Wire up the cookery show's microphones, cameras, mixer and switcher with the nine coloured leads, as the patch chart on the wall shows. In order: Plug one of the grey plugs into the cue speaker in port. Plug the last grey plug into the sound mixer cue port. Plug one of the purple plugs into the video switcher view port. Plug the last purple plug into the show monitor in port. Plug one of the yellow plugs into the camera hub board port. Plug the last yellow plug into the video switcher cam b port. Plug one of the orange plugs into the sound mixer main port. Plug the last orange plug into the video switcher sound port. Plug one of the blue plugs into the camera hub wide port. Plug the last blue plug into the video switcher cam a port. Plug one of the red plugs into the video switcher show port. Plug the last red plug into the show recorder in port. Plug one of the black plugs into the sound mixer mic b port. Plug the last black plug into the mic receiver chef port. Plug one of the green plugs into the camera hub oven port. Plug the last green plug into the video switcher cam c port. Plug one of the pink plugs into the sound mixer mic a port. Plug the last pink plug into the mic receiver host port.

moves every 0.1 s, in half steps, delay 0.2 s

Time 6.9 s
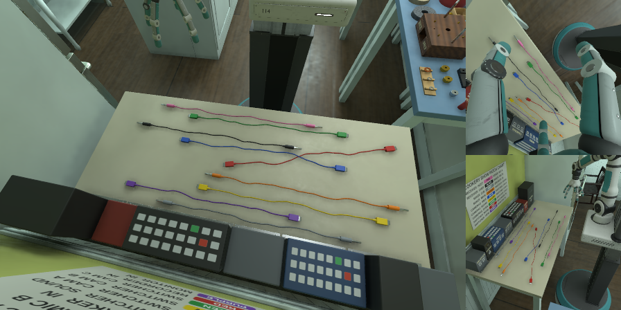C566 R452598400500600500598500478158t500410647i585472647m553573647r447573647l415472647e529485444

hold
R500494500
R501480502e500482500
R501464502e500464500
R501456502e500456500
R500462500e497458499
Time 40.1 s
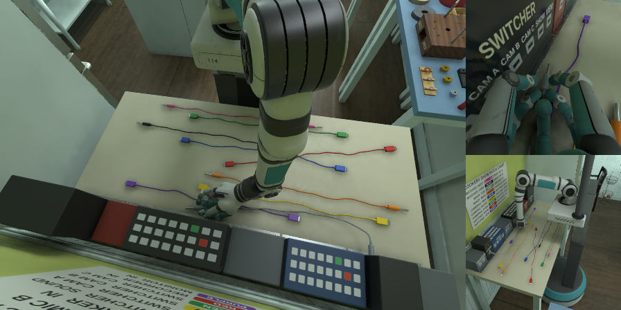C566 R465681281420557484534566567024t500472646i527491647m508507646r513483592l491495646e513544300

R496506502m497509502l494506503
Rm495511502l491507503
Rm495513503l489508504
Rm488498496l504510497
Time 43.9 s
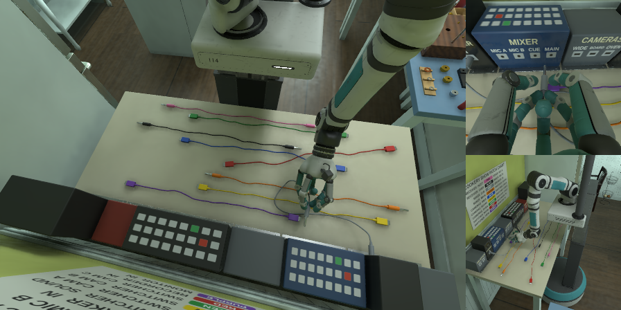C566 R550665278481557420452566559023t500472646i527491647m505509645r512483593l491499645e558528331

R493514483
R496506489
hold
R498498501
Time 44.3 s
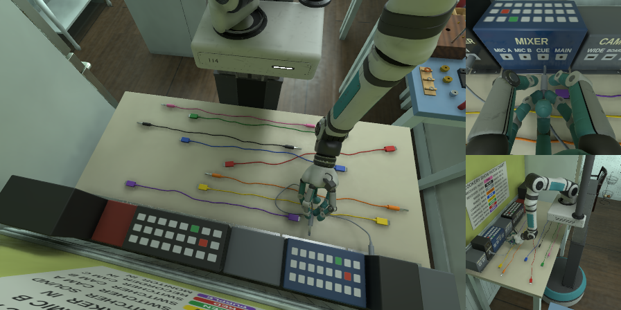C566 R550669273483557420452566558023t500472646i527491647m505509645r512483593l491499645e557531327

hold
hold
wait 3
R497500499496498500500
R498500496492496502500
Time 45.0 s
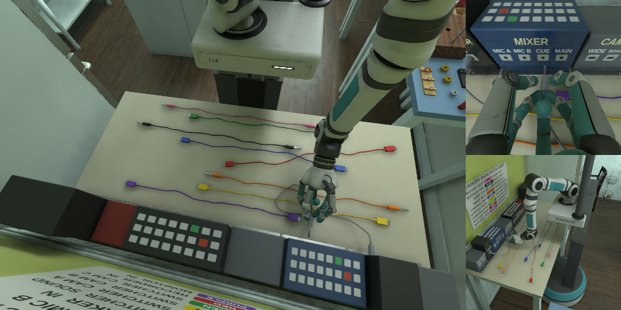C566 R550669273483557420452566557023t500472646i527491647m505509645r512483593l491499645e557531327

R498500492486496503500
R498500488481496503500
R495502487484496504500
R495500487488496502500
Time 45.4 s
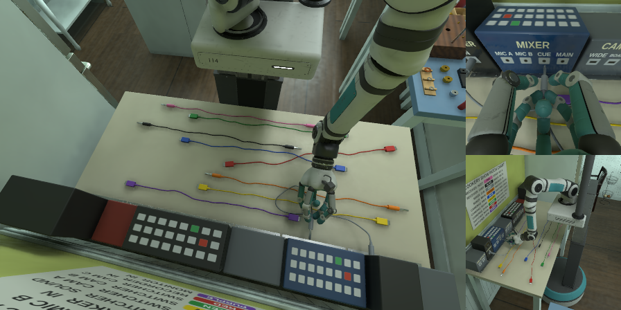C566 R550669271484549414449570550023t500472646i527491647m505509645r512483593l491499645e558536326

R495498487
R494498489
R496498493
R498498496
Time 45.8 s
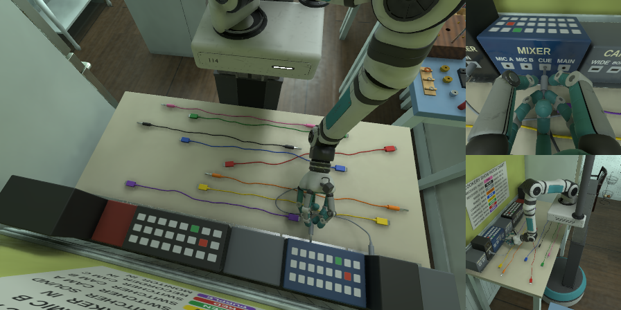C566 R549669267485544412447572545023t500472646i527491647m505509645r512483593l491499645e557539324

hold
hold
hold
R497496499
R497496495
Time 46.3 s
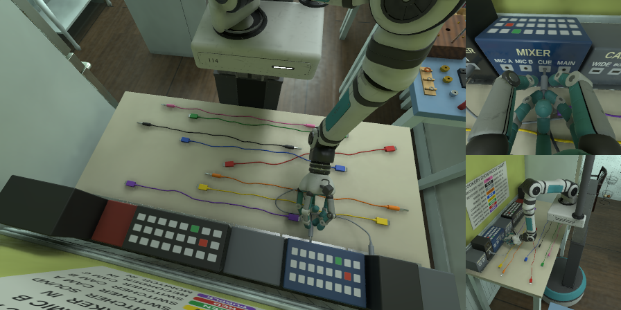C566 R549669267485544412447572545023t500472646i527491647m505509645r512483593l491499645e557539324

R496496489
R495496482
R494496476
R492496473
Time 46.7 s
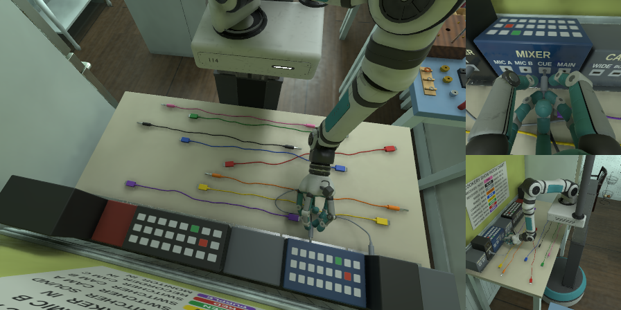C566 R549669265485545412447572545024t500472646i527491647m504511645r512483593l490500645e556539323

R492498473
R493496470
R493498467
R493500467
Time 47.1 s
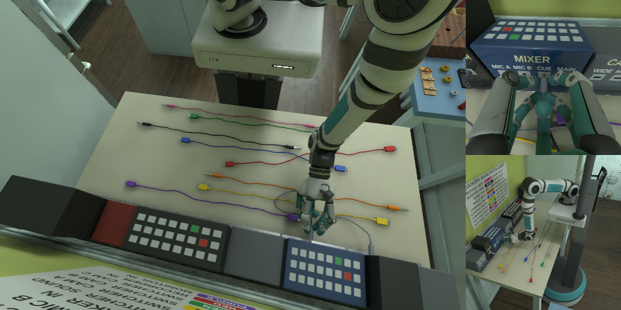C566 R548668263485545412447572545025t500472646i527491647m502512644r512483593l489501645e553538321

hold
R496500484
R497502486
R497502490
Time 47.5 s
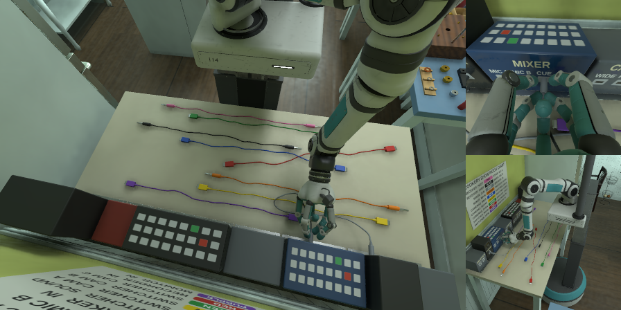C566 R548668260485545412447572546024t500472646i527491647m502511644r512483593l489501645e552538320

R498502496
R499502503
R500502504
R498502505
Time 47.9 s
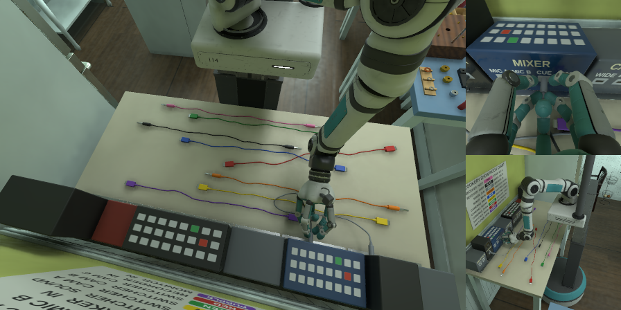C566 R548668261485545412447572545024t500472646i527491647m504510645r512483593l490499645e553539320

R498500505
Rm491493494l508507494
Rl509508494
Rl509508493
Rm504505500l494498500
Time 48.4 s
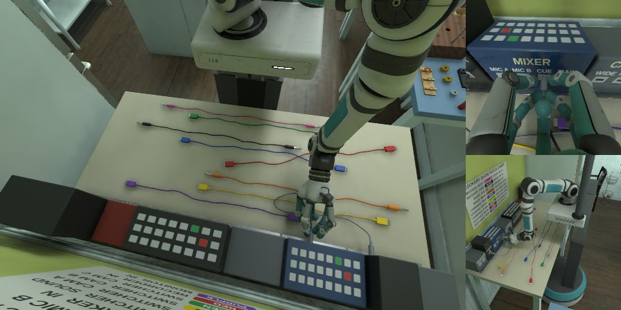C566 R548669261485544412447572545023t500472646i527491647m505509645r512483593l491498645e553539321

hold
Rm504506500l493498500
hold
Rm500499501l501499501
Rm498496500l504500501
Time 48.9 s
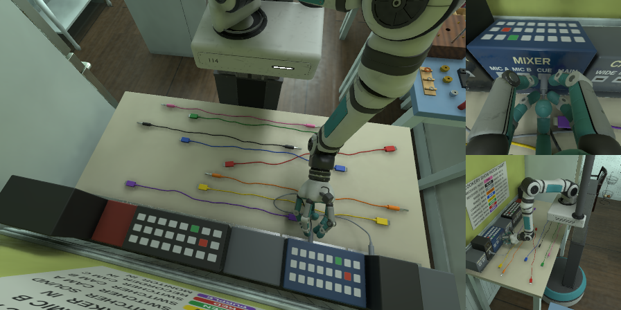C566 R548669261485544412447572545028t500472646i527491647m509514645r512483593l485496645e554539321

Rm497494500
Rm499497501
Rl501500500
hold
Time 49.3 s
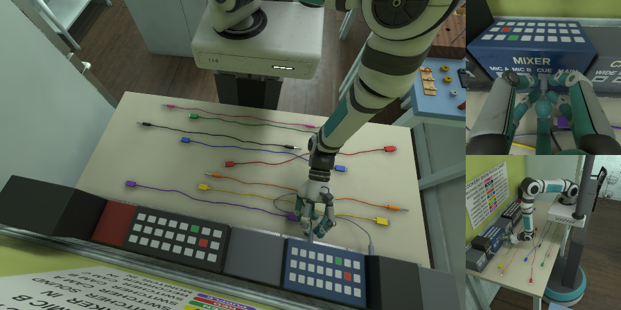C566 R548669261485544412447572545025t500472646i527491647m507510645r512483593l488496646e554539321

hold
R500490504
R499482507
R495474512501496502500
R493470515503490501500
R485472515503482501500
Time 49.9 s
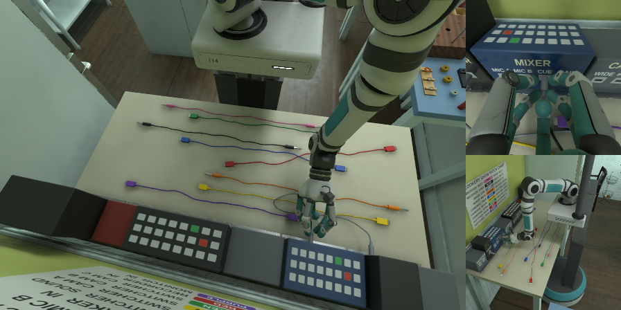C566 R548667262485544412447572545025t500472646i527491647m507510646r512483593l488496646e553536322

R476480515504476500500
R471488514507470501500
R469494510507464501500
R467496511507462501500
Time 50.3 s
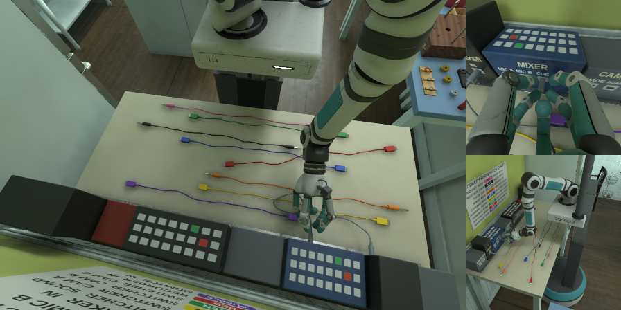C566 R545662265498547412440570539025t500472646i527491647m507510646r512483593l488496646e545530318

R467496511507462501500
R467496511507462501500
R466496512507462501500
R467496511506462499500
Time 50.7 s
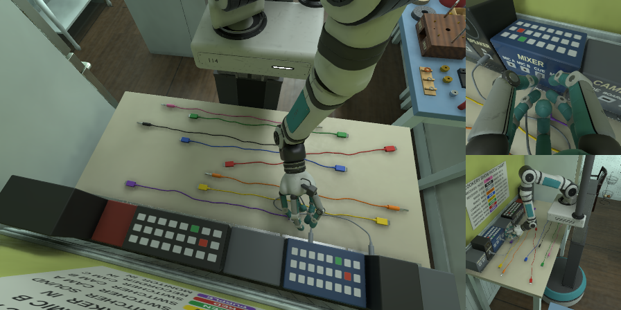C566 R539661267521552417431567525025t500472646i527491647m507510646r512483593l488496646e526527310

R467496511506462499500
R467498511505462502500
R467500511505462502500
R466504509503462501500
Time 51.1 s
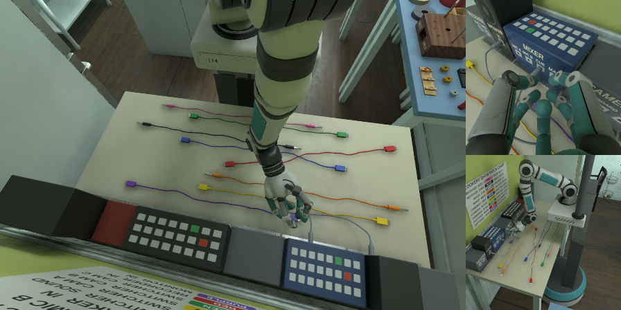C566 R533661270542556429426566509025t500472646i527491647m507510646r512483593l488496646e505524306

R466506509502460499500
R466506509502460499500
R468506508500462500500
R469508510500462500500
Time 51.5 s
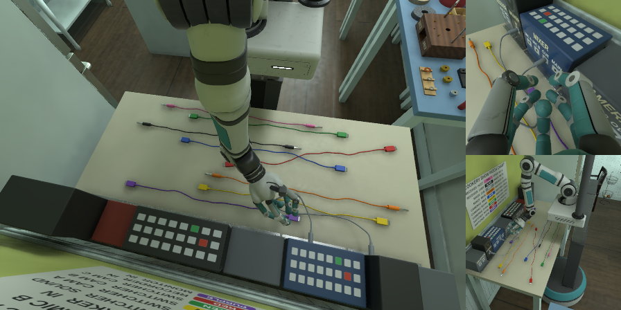C566 R526662272562558446426566486025t500472646i527491647m507510646r512483593l488496646e487524307

R469508510500462500500
R466508509502462499500
R469508510502462499500
R477512508500466500500
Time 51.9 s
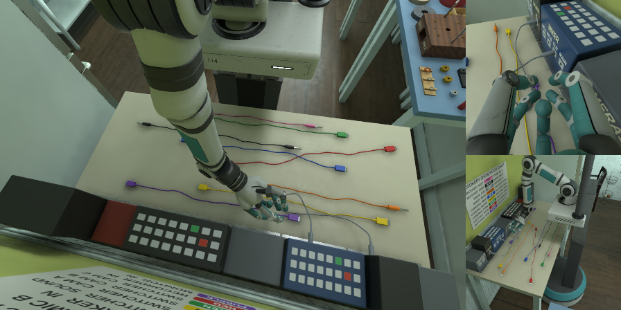C566 R521664275573558463432566468025t500472646i527491647m507510646r512483593l488496646e476527308

R487518505500472500500
R499528503500480500500
R510534501500490500500
R513530499500496500500
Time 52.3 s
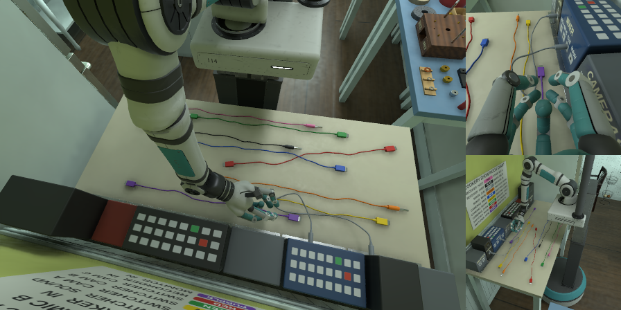C566 R517668276579558481441566454025t500472646i527491647m507510646r512483593l488496646e473533306

R512522500
R505512502
hold
hold
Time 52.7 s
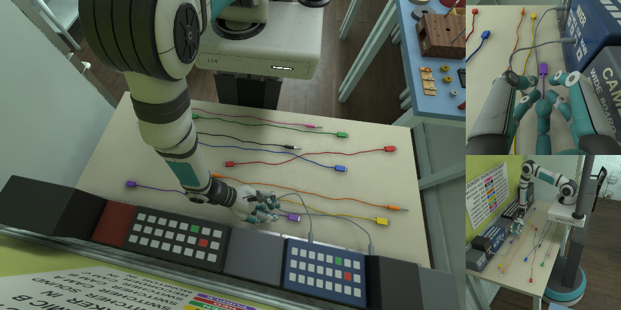C566 R519674276580557483443566452025t500472646i527491647m507510646r512483593l488496646e474538304

R509498500
R521500497
R536504494500502500500
R544510492
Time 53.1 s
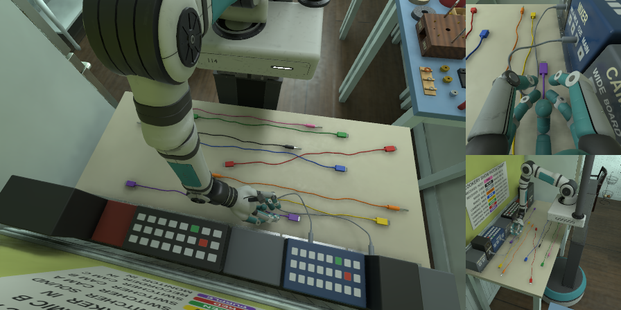C566 R521674275580558483442566452025t500472646i527491647m507510646r512483593l488496646e476538303

R542518493500502500500
R534522495
R520522498
R510522501
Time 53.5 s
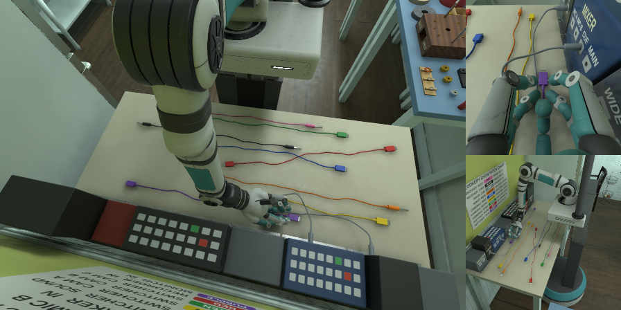C566 R530678274580558483442566453025t500472646i527491647m507510646r512483593l488496646e483541301

R503514501
R500510500
Rm498503502r500500501
Rm497505502l497503502
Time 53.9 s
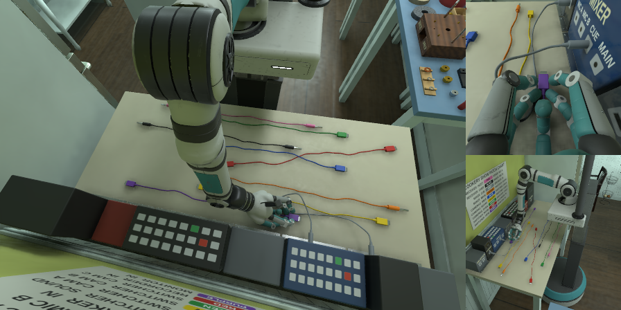C566 R531681273580558482442566453025t500472646i527491647m508508646r513483592l491493645e484544300

R503506501m495507502
Rm494510503l495506503
Rm495512503l493509503
Rm489500498l504512498
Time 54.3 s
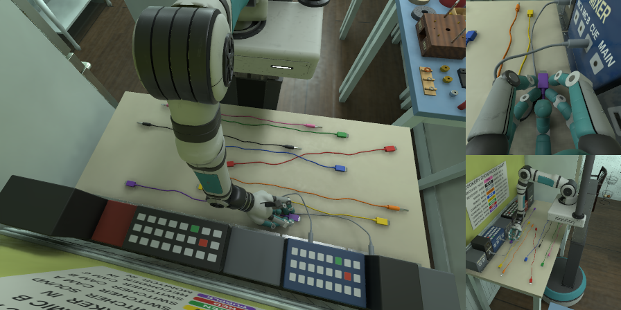C566 R531681273580558482442566453025t500472646i527491647m508507646r513482591l491492645e484544300

Rm488491491l511511491
Rl511510491
hold
Rm492495495l506509495
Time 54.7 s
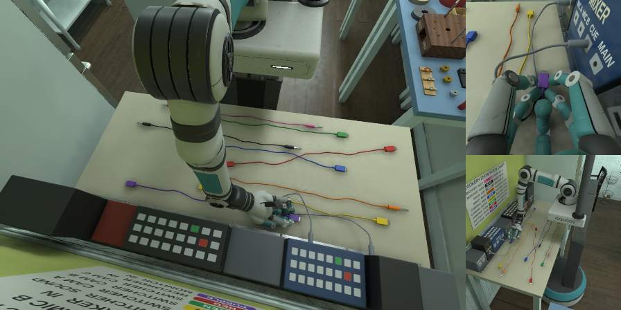C566 R531681273580558482442566453022t500472646i527491647m505505645r513482591l494494644e484544300

Rm492496496l505509496
Rm493497496l504509496
hold
hold
Rm494498497l503509497
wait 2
R501498502
R501490502
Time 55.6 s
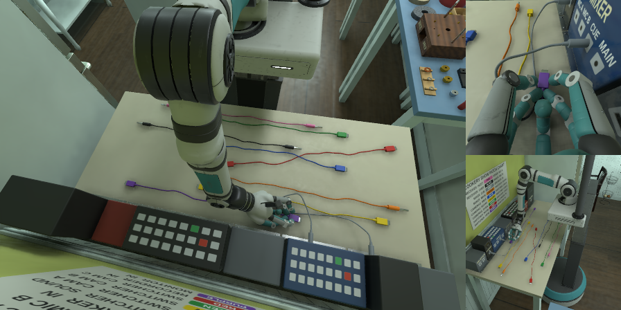C566 R531681273580558482441566453022t500472646i527491647m505505644r513482591l494494644e484544300

R497474504499502498500
R489458506499506498500
R472450511499512498500m494494495l505503497
R455452518500518500500m492493494
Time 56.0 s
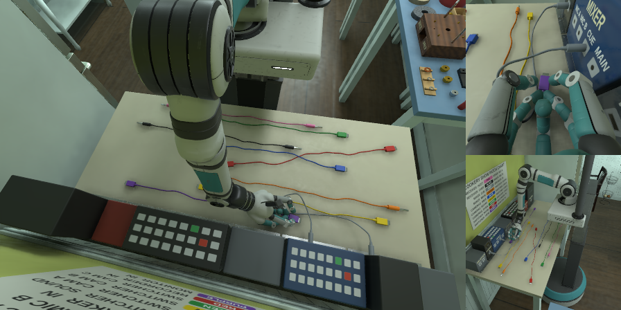C566 R531676273579558481441566454022t500472646i527491647m503507645r513483593l493499644e483539301

R437464523500526500500m491493493
R425474525500534500500l506504496
R420480528500538500500m493494493l504505496
R418480529500538500500
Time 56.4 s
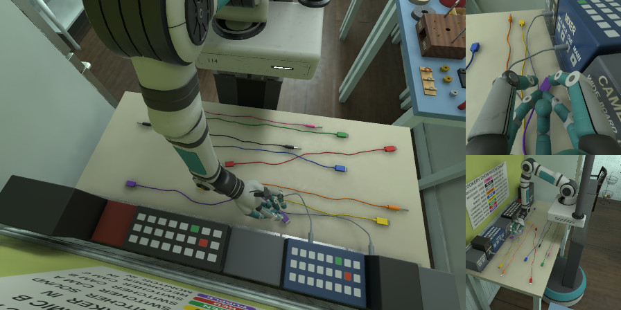C566 R518669277574558466433566466021t500472646i527491647m499506643r513483593l493497645e474531307

R418482529500536500500
R418482529500536500500
R420482528500538500500m494493494
R420482528498538501500
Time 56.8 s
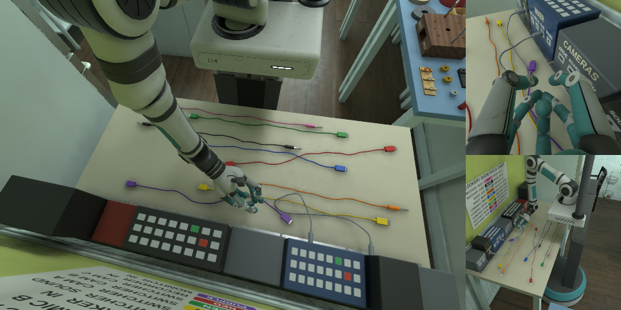C566 R500665282562558447426566486021t500472646i527491647m498506642r513483593l492497645e460527314

R420484528498536501500
R421488527500538500500
R421494527500538500500
R421500527500538500500
